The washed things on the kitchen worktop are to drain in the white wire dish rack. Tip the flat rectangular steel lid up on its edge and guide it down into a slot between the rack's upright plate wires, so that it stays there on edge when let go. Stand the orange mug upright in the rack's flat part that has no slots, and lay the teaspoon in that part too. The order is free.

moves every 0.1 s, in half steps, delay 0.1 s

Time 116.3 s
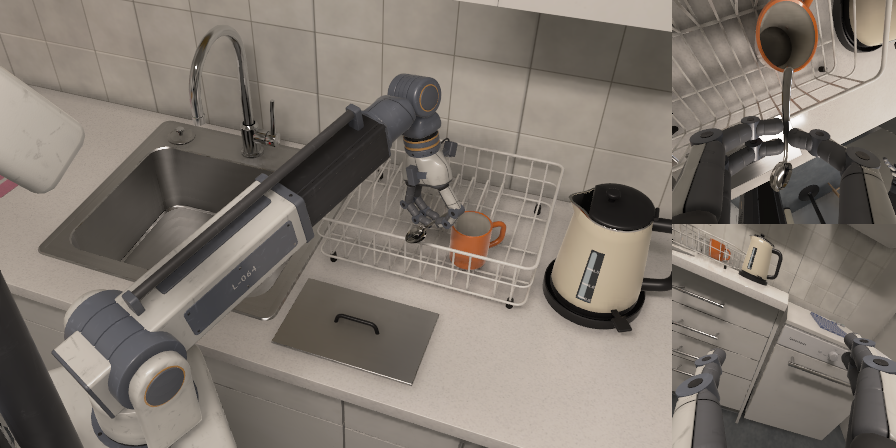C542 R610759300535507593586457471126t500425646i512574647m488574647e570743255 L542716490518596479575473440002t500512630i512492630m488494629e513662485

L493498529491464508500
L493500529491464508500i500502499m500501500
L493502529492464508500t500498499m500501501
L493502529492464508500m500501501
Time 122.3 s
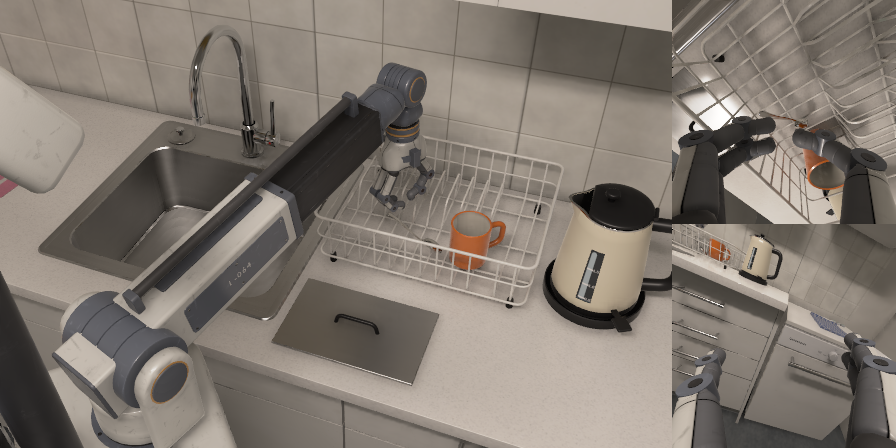C542 R610759300535507593586457471126t500425646i512574647m488574647e570743255 L531720512505600493584500554016t500517629i512484631m488484631e511663498

L498472501
hold
L500496500
hold
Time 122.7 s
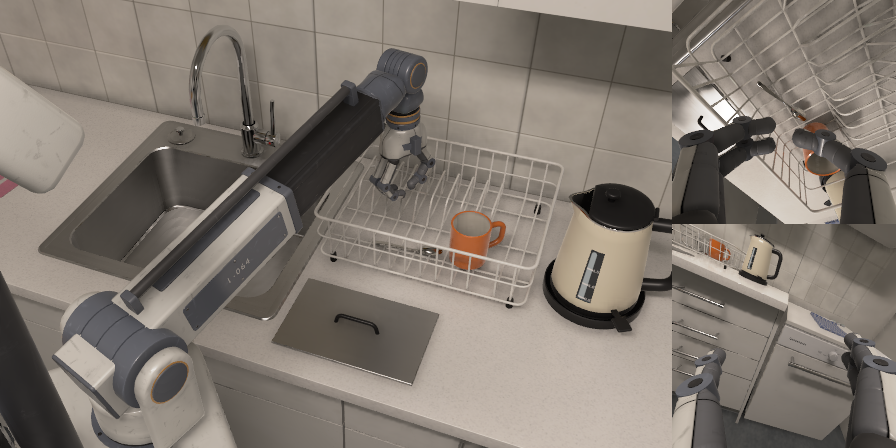C542 R610759300535507593586457471126t500425646i512574647m488574647e570743255 L531716512505600493584500554016t500517629i512484631m488484631e511660498

hold
hold
hold
L497500499
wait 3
Lt500503504i500497503m500497503
Lt500516513i500484512m500484512
Lt500536518i500463517m500462517
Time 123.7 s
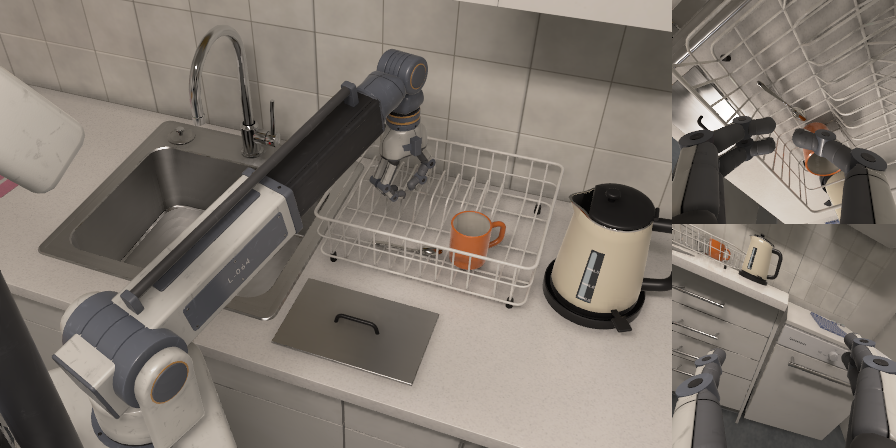C542 R610759300535507593586457471126t500425646i512574647m488574647e569743255 L531717512505600493584500554018t500518631i512483633m488483632e511660498

Lt500547513i500450513m500449513
Lt500540505i500461505m500461505
Lt500524499
Lt500514498i500488498m500489498
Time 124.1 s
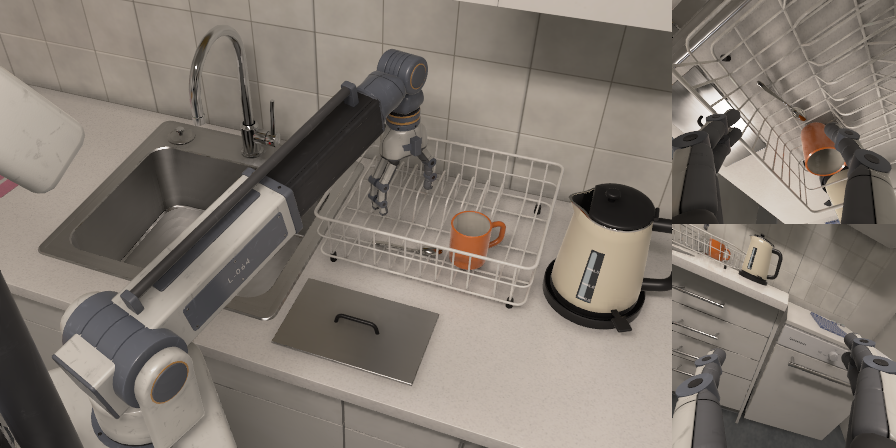C542 R610759300535507593586457471126t500425646i512574647m488574647e570743255 L531717512505600493584500554114t500566648i512434648m488434648e511660498

Lt500507498
hold
Lt500500499i500500499m500500499
L498498501501514497500t500491500i500510500m500510500
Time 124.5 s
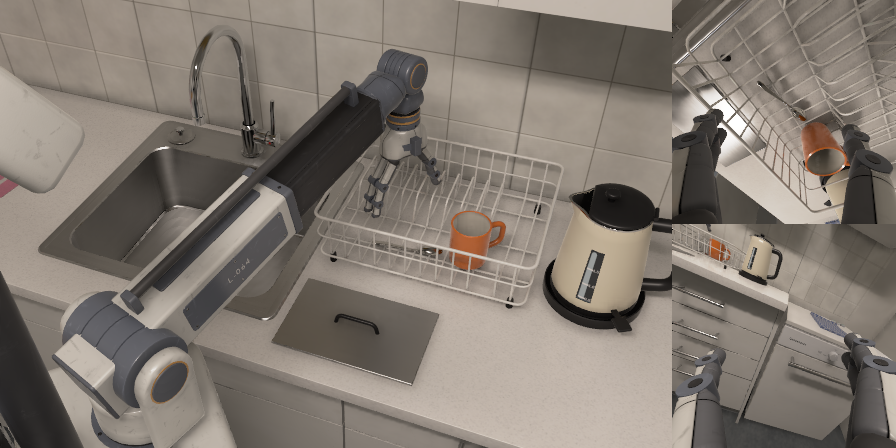C542 R610759300535507593586457471126t500425646i512574647m488574647e569743255 L531716512505600493584500554126t500575646i512426647m488427647e511660498

L498498501501536497500t500488500i500512500m500512500
L497496499502562495500t500488500i500511500m500512500
L497496499504582494500t500491500i500510500m500511500
L497498499506598493500t500493500i500510500m500511500
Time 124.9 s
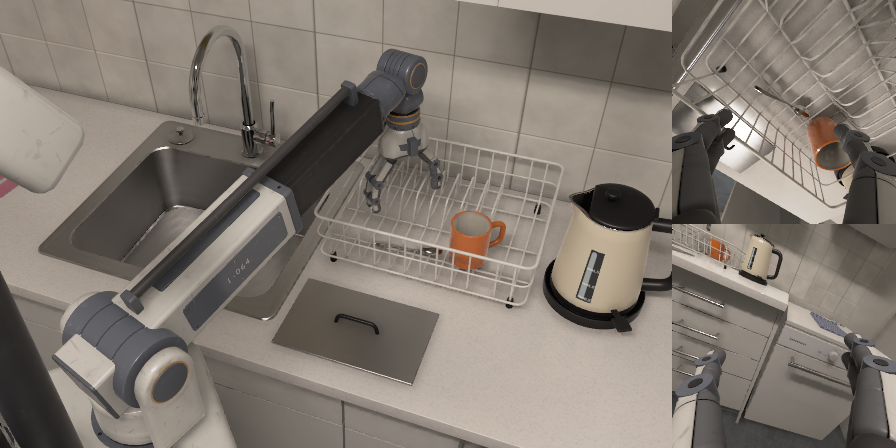C542 R610759300535507593586457471126t500425646i512574647m488574647e570743255 L531716512505600492598496517104t500561646i512440647m488441647e511660498

L500498500506608493500t500495500i500511500m500511500
L500498500505612491500t500495500i500510500m500511500
L498498501505614491500t500494500i500511500m500511500
L497498499505614491500t500493500i500511500m500511500
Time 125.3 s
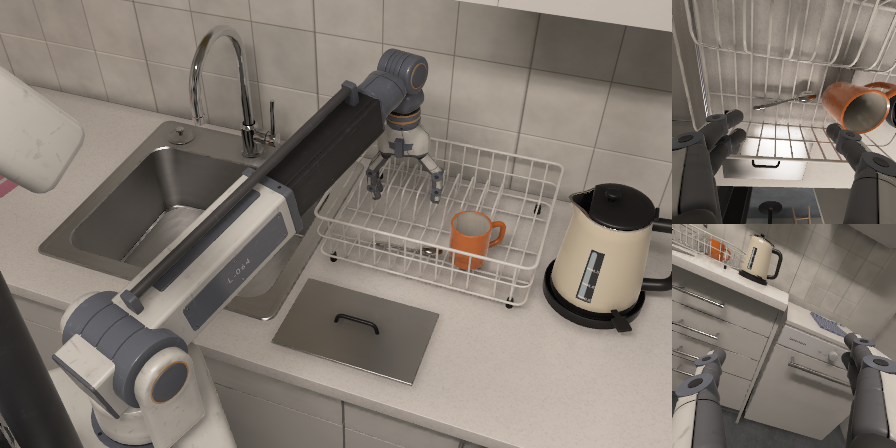C542 R610759300535507593586457471126t500425646i512574647m488574647e570743255 L531716512505600492587492451087t500556646i512450647m488452647e511660498

L497498499505614491500t500492500i500511500m500512500
L497498499505614491500t500491500i500511500m500512500
L498498501505614491500t500491500i500512500m500512500
L498498501506614493500t500491500i500512500m500512500
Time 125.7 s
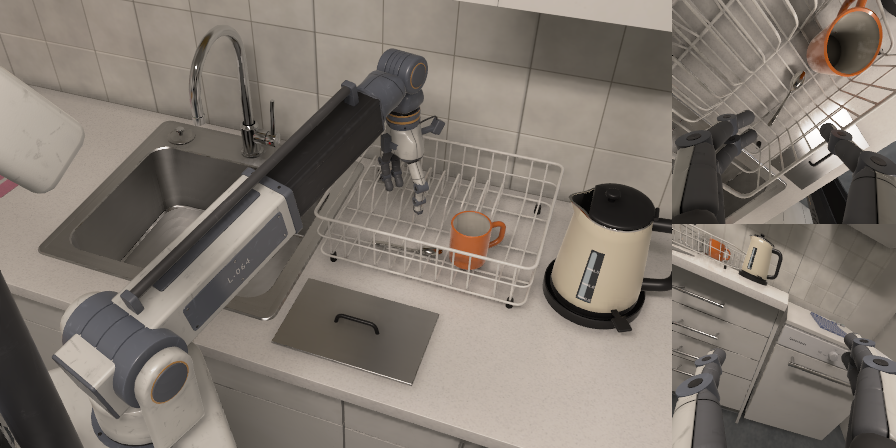C542 R610759300535507593586457471126t500425646i512574647m488574647e570743255 L531716512504600492513492401062t500545646i512465647m488467647e511660498

L498498501506614493500t500491500i500513500m500513500
L499498498505614491500t500489499i500512499m500506499
L499498498505614491500t500488499i500506499m500506499
L497498499505614491500t500488500i500505500m500503500
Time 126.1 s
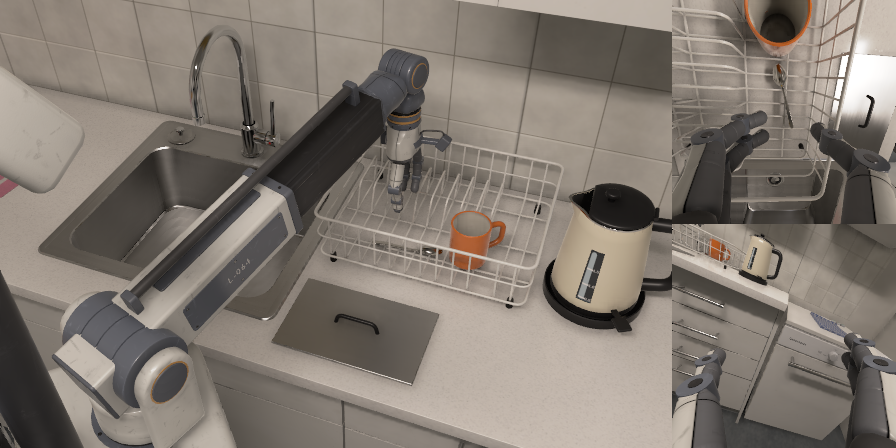C542 R610759300535507593586457471126t500425646i512574647m488574647e570743255 L531717512504600493436497423038t500533645i512478647m488478646e511660498

L498496501505614491500t500488500i500502500
L498496501505614491500t500497499i500505499m500504499
L498498501505614491500t500487495i500512496m500512496
L497498499505608491500t500496499i500503499m500503499
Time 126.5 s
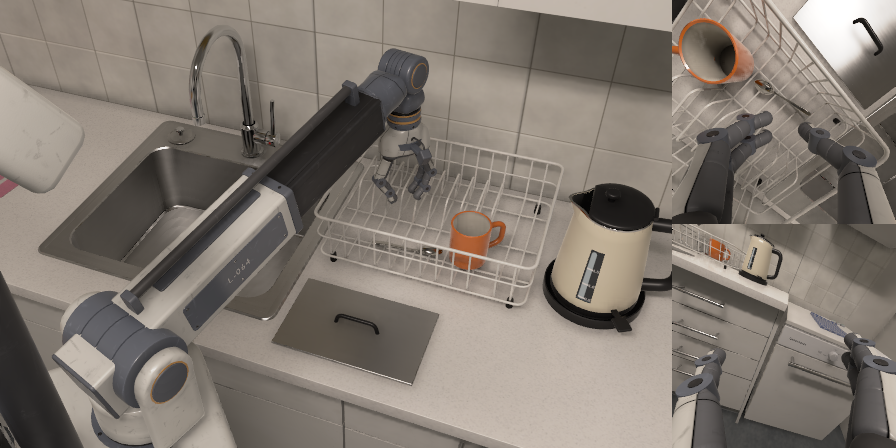C542 R610759300535507593586457471126t500425646i512574647m488574647e570743255 L531716512504600493401503484026t500524645i512481646m488481646e511660498

L497498499506600493500t500487497i500508498m500508498
L498498501506584493500t500503503i500494502m500494502
L500498500504568494500i500494502
L495496493501548497500
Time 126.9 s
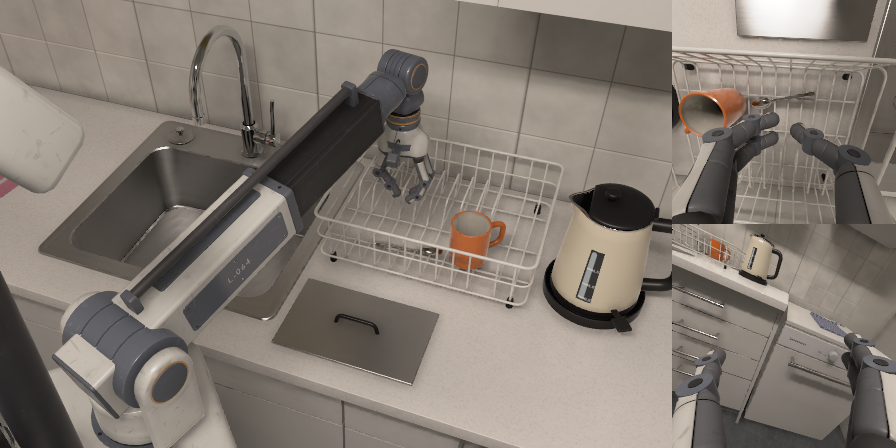C542 R610759300535507593586457471126t500425646i512574647m488574647e570743255 L531716512505600493413507549014t500516644i512485645m488485645e511660498

L491494484500530500500
L484490470500522500500
L476486456499526498500
L469484444499532498500
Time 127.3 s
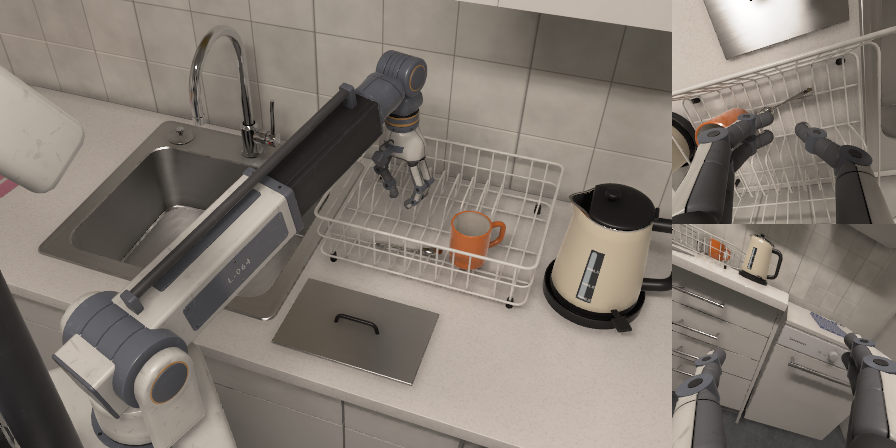C542 R610759300535507593586457471126t500425646i512574647m488574647e570743255 L529715508504600493427508567023t500521646i512480647m488481646e508659493

L466484436497536499500
L466486436498538501500
L466488436498540501500
L466494438497540499500
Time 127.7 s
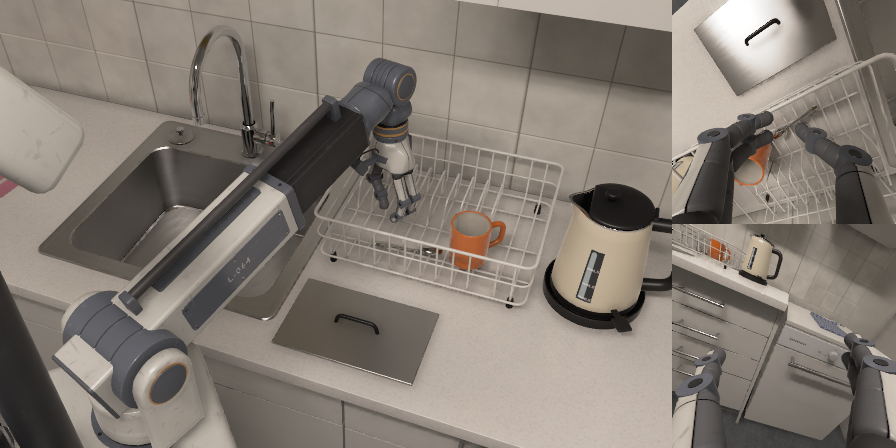C542 R610759300535507593586457471126t500425646i512574647m488574647e570743255 L522713495502600491447509584023t500521646i512480647m488481646e503658481

L468500442496540500500
L470510447496538500500
L472520451497538499500
L473530453497540499500
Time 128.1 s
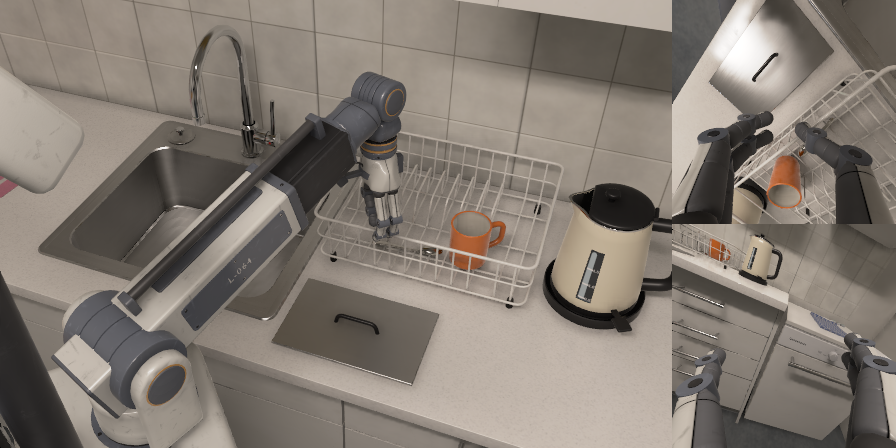C542 R610759300535507593586457471126t500425646i512574647m488574647e570743255 L516714483500599488473511596023t500521646i512480647m488481646e497660471

L474538457496540500500
L477548462495538498500
L478552466495538498500
L482554469497538497500
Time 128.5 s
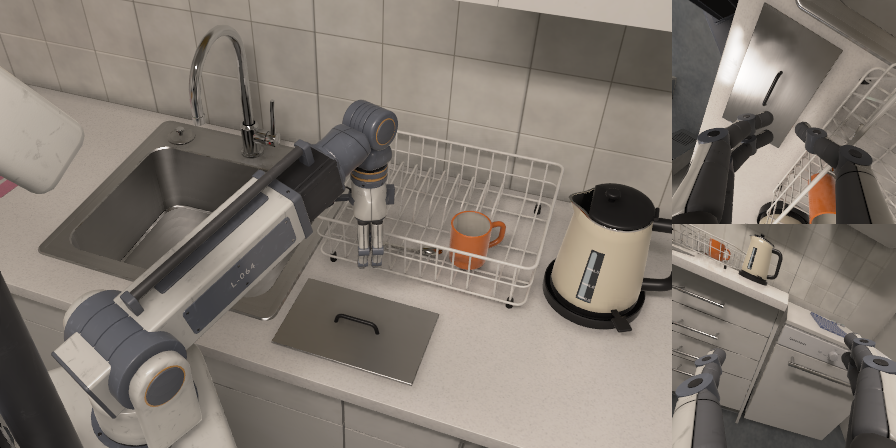C542 R610759300535507593586457471126t500425646i512574647m488574647e569743255 L511723474498599486501514599023t500521646i512480647m488481646e494668465

L487556475497540497500
L489552481497538499500
L492548486497534499500
L493542490497526499500
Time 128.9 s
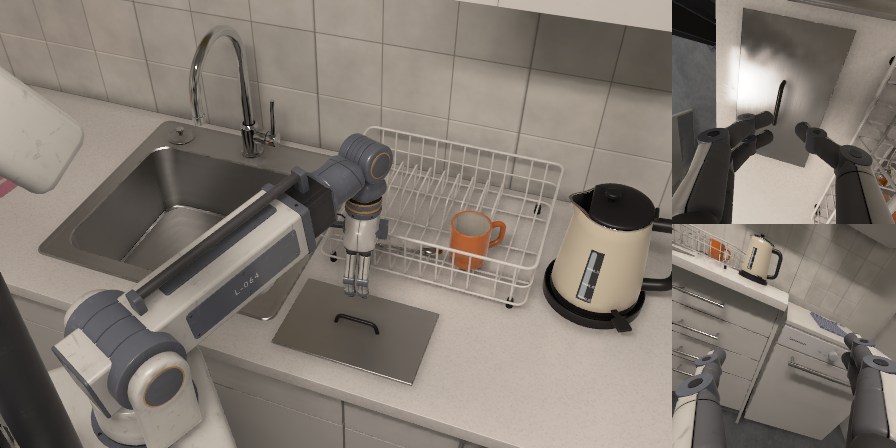C542 R610759300535507593586457471126t500425646i512574647m488574647e569743255 L508734469495599485528516595023t500521646i512480647m488481646e493677461

L495536493497514499500
L497522497
L497510499
hold
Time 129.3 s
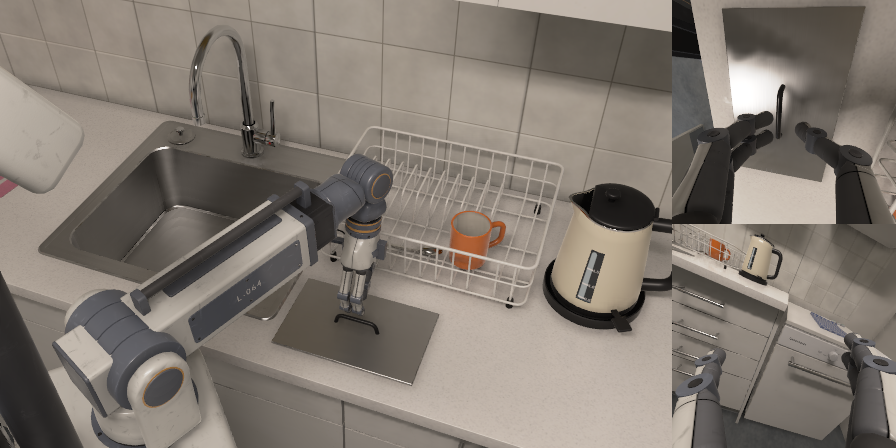C542 R610759300535507593586457471126t500425646i512574647m488574647e570743255 L508741468494599484537517591023t500521646i512480647m488481646e493682460

hold
hold
L499500498
L498504496500502500500
L498508496
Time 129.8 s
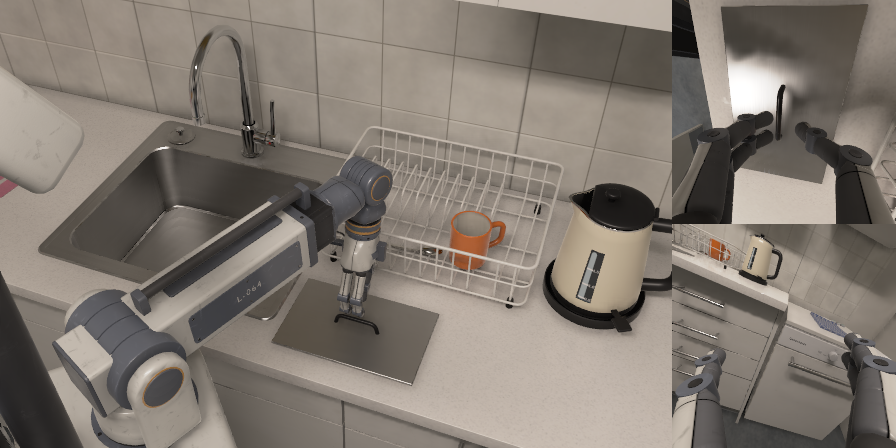C542 R610759300535507593586457471126t500425646i512574647m488574647e570743255 L508742467494599484537517591023t500521646i512480647m488481646e493682460

L498510496500502500500
L498510495500502500500
L498508495
L497508497
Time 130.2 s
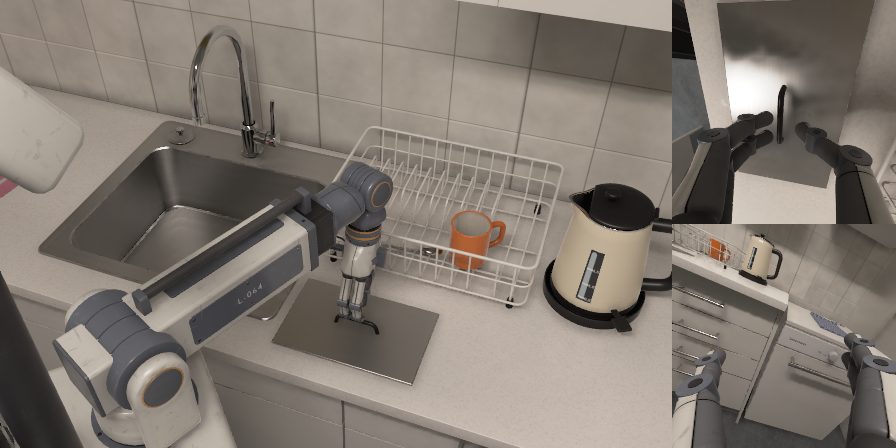C542 R610759300535507593586457471126t500425646i512574647m488574647e569743255 L508744466493599484538517591023t500521646i512480647m488481646e492684459

L497510497
L497510497
L498510496500502500500
L499510498
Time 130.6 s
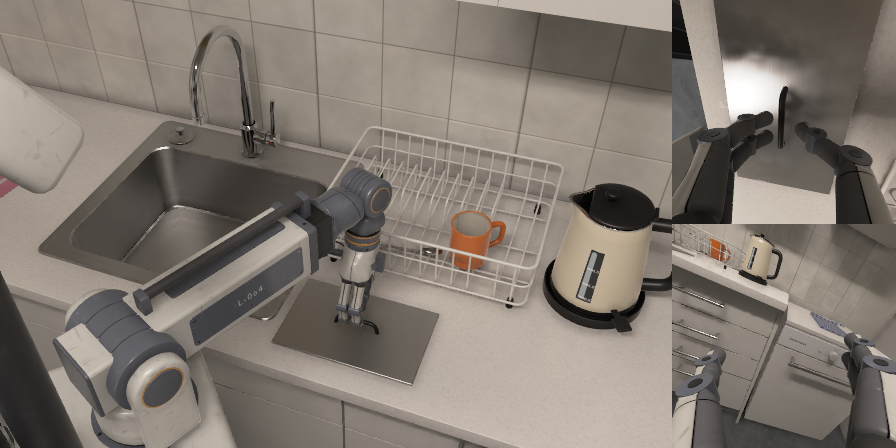C542 R610759300535507593586457471126t500425646i512574647m488574647e570743255 L507747466493598484539517590023t500521646i512480647m488481646e492686458

L499510498
L498508496
L497508497
L497510499
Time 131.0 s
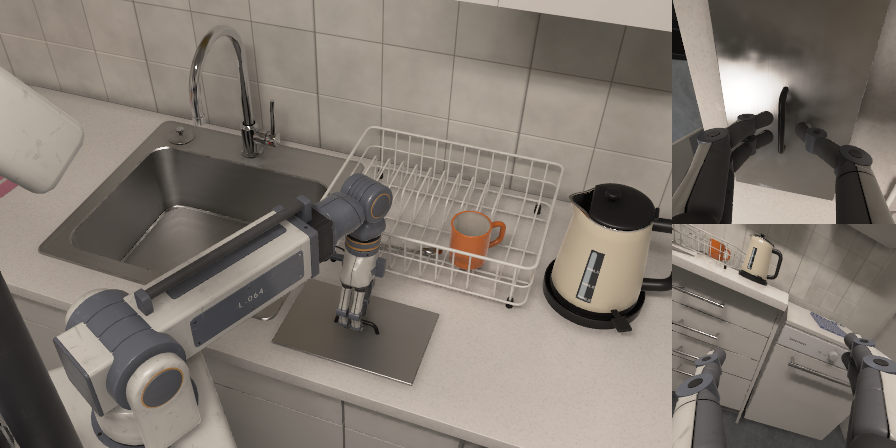C542 R610759300535507593586457471126t500425646i512574647m488574647e570743255 L507749465493598484539517590023t500521646i512480647m488481646e492688458

L498510501
L499510498
L498498501
hold
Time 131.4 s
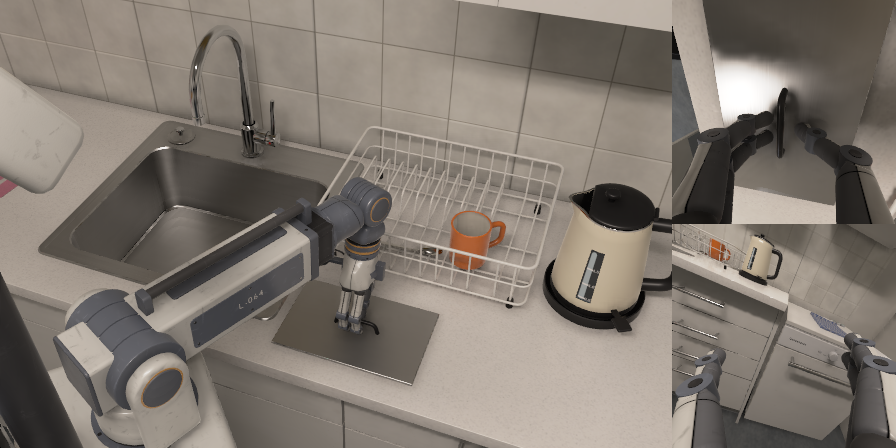C542 R610759300535507593586457471126t500425646i512574647m488574647e570743255 L507750465493599484539517590023t500521646i512480647m488481646e492689458

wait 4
Lt500498500i500502500m500501500
L499498498t500494500i500505500m500504500
hold
Lt500494500i500505500m500504500
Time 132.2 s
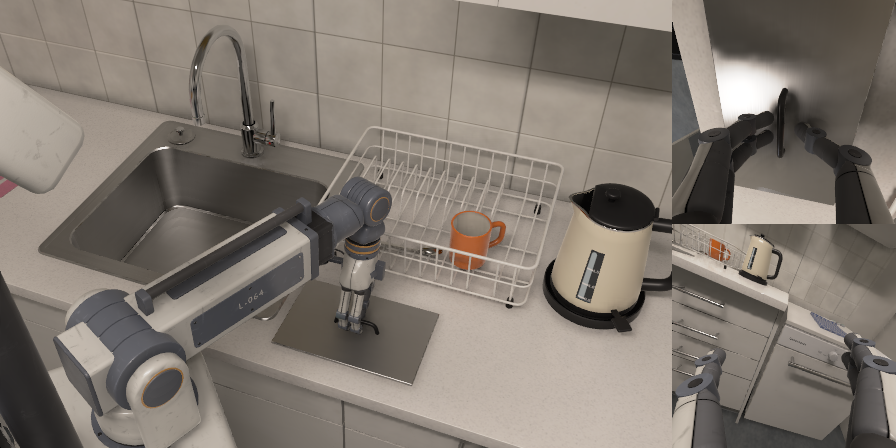C542 R610759300535507593586457471126t500425646i512574647m488574647e570743255 L507750465493599484539517590018t500518646i512483647m488482646e492689458

Lt500494500i500505500m500504500
Lt500495500i500505500m500504500
Lt500495500i500505500m500504500
Lt500495500i500503500m500504500
